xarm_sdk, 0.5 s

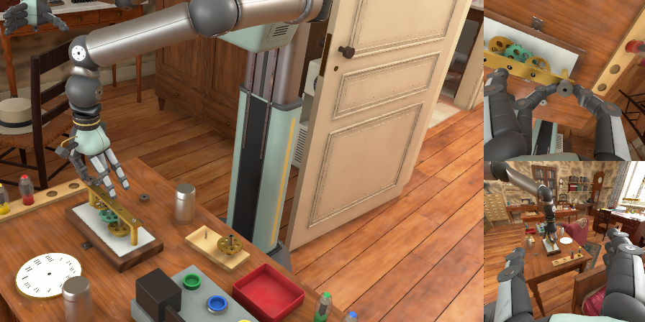R 536 -347 357, 41 91 -7, 91 -40 8, 126, tips 0 -75 145, 23 74 147, 0 74 147, -23 74 147. L 628 85 116, 0 -1 -100, 28 -96 1, 21, tips 0 21 145, 23 -89 139, 0 -18 146, -23 -90 140. Base. Camera 1090 978 791, -64 -57 -52, -71 70 10
right.set_servo_cartesian([535.7, -347.1, 357.5, 129.9, -83.8, 116.1])
right.set_gripper_position(850)
right.move_thumb(0.0, -75.3, 145.1)
right.move_index(23.0, 73.6, 146.7)
right.move_middle(0.0, 73.6, 146.7)
right.move_ring(-23.0, 73.6, 146.7)
left.set_servo_cartesian([628.5, 84.6, 116.1, 179.6, 0.4, 16.5])
left.set_gripper_position(142)
left.move_thumb(0.0, 21.1, 144.6)
left.move_index(23.0, -89.0, 139.2)
left.move_middle(0.0, -17.6, 145.7)
left.move_ring(-23.0, -89.5, 139.6)
base.move(0.0, 0.0, 0.0)

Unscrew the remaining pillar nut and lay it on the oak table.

right.set_servo_cartesian([535.9, -347.0, 357.5, 129.9, -83.7, 116.1])
left.set_servo_cartesian([630.5, 85.2, 116.4, 180.1, 0.5, 78.7])
left.set_gripper_position(41)
left.move_thumb(0.0, 3.0, 137.4)
left.move_index(23.0, -77.5, 144.8)
left.move_middle(0.0, 6.6, 134.2)
left.move_ring(-23.0, -85.6, 142.1)
base.move(0.2, -0.1, 0.0)
